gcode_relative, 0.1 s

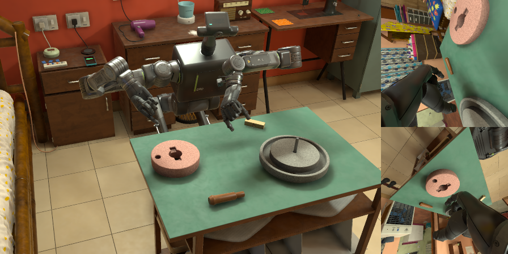R 523 -388 220, 94 32 -13, -26 37 -89, 53, tips 15 0 124, 15 93 125, 6 43 74, -10 40 66, -22 39 60. L 608 -70 171, 59 35 -73, -41 91 10, 54, tips 15 0 125, 15 -94 125, 6 -44 74, -10 -40 66, -21 -39 60. Base. Camera 1778 -717 1015, -78 30 -55, 35 94 2

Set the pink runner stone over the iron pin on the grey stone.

T1 G91 G1 X1.4 Y-3.1 Z-6.1 A4.0 B4.0 C-3.2 S53.3
T2 G91 G1 X-3.3 Y-7.6 Z-2.3 A-1.0 B1.2 C-1.9 S53.7
